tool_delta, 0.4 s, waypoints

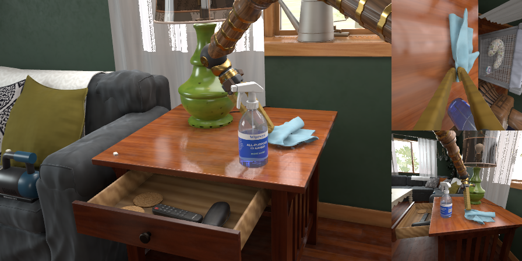R 215 503 1416, 53 80 -27, 75 -59 -28, 3. Camera 1188, -2 33 94, 100 7 0

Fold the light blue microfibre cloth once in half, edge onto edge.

R499440463501505509497
